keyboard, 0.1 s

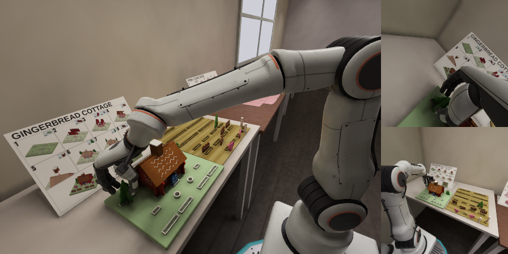R -236 413 397, -1 100 8, -96 -3 28, 42, tips 21 34 176, 33 98 178, 8 98 178, -14 57 91, -31 56 81. Base. Camera 482, -2 46 89, 100 5 0

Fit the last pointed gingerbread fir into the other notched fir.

> x1 little 0 0 2
